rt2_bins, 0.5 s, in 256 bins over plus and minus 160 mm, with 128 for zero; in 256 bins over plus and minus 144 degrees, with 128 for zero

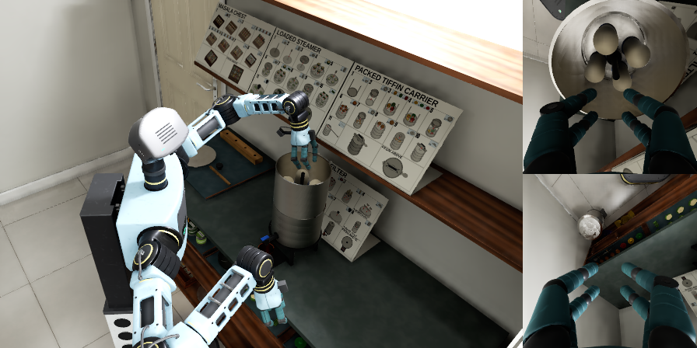R 383 -311 333, 29 0 -96, 1 100 0, 30, tips 19 -23 131, 19 23 131, -19 23 131, -19 -23 131. L 538 198 458, 25 -16 -96, 56 83 0, 35, tips 19 26 131, 19 -25 131, -19 -25 131, -19 26 131. Base. Camera 246 -943 1317, 9 78 -62, 100 -8 5

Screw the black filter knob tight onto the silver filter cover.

0 128 128 128 128 128 128 186 128 128 128 128 128 128 128 128 128 128 128 128 125 127 133 128 128 128 176 128 128 128 128 128 128 128 128 128 128 128 128 128 128 128
